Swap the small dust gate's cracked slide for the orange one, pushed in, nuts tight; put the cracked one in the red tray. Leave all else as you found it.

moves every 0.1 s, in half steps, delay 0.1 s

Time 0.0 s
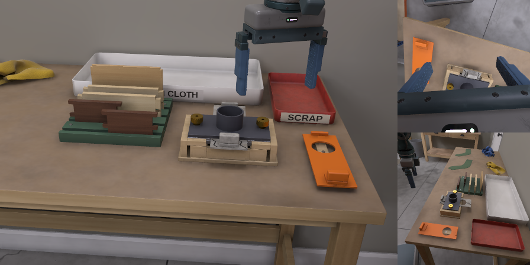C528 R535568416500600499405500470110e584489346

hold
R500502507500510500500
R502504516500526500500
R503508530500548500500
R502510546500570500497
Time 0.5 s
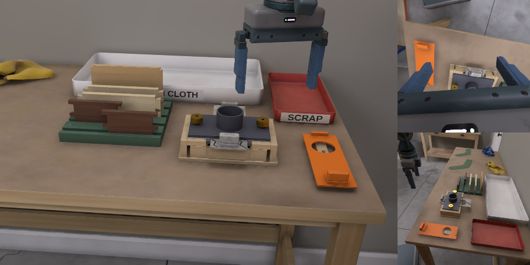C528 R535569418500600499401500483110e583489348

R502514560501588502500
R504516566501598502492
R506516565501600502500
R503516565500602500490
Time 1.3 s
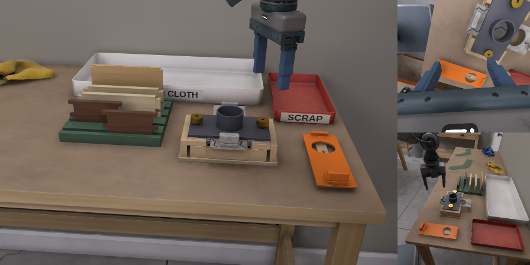C528 R537575446499600500471500596078e574493368

R503522565500602500500
R505532561501602502490
R505548551501598502500
R503564538501590502484
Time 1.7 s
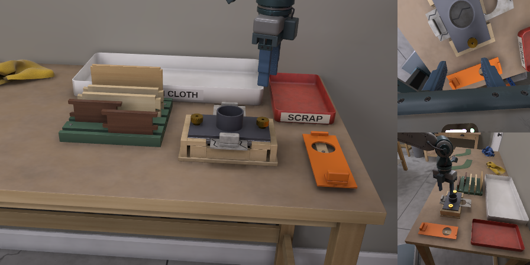C528 R538581459500600500545500589058e567498379

R501566524502568499500
R500554510502542499500
R501532502501520502500
hold
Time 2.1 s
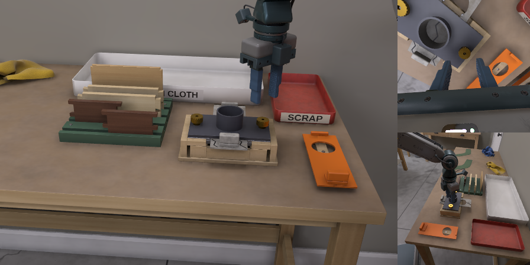C528 R538594464500600500579500561042e562503385

R500500500500502500500
hold
R500500500
hold
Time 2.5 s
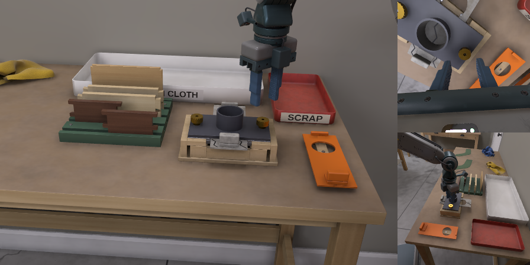C528 R538595464500600500580500560042e561503386

R500510500
R500528503
R501542504
R502548503
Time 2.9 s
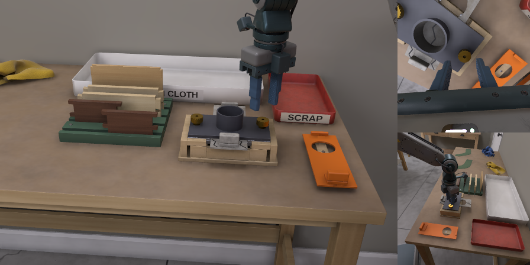C528 R538599464500600500580500560042e561504387

R500546500
R500540500
R500528500
hold
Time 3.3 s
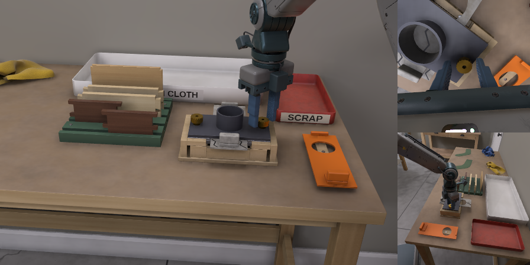C528 R538608464500600500580500560042e559507390

hold
R500498500502490499472
R500500500502450499500
R500500503500406500500
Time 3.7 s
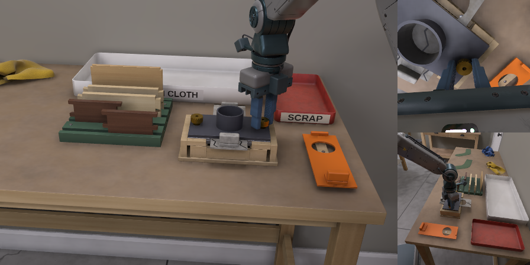C528 R538609465500600500570500572025e560507391

R500500503499384498500
R500500503499380498500
R498500501500380500500
R498500501500380500500
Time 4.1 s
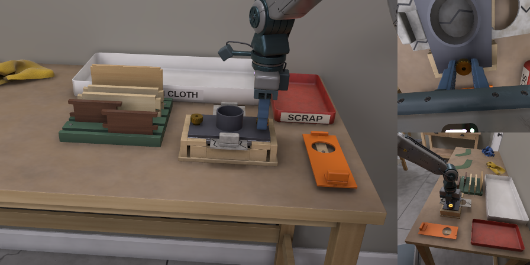C528 R538609465500600500500500600025e564507393

R498500501500380500500
R498500501500380500500
R498500501500380500500e533504515
R498500501499382498500
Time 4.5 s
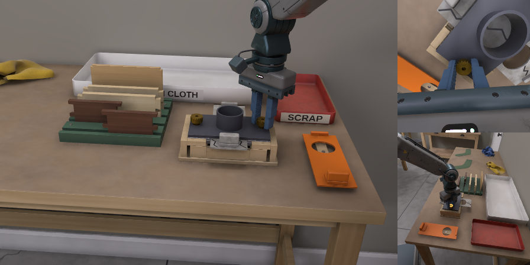C528 R538608464499600500415499553025e572507395

R497500502499382498500
R497500502500380500500
R497500502500380500500
R496500501500380500500
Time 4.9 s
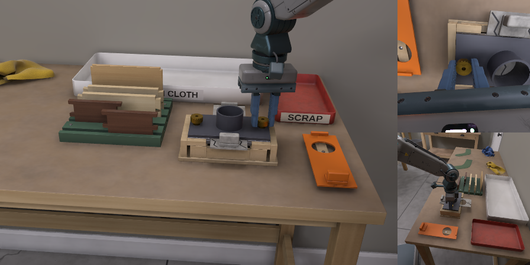C528 R538608464500600499402500478025e576508398

R496500501500380500500
R496500501502380499500e533510518
R496500501502380499500
R494500502500380500500
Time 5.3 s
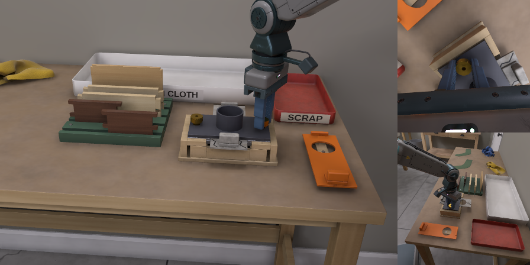C528 R539608465500600499456500410025e583509401

R494500502500380500500
R493500500500380500500
R493500500500380500500
R493500500500380500500
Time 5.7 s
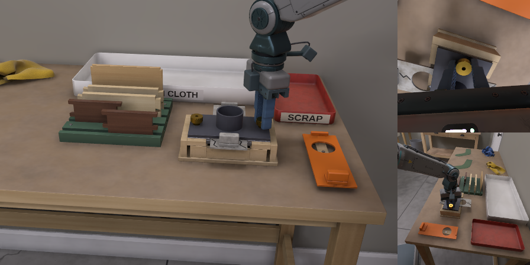C528 R539608465501600500543499410025e589512404

R493500500500380500500e537524523
R493500500498388501500
R493500500498430501500
R493500500500482500510
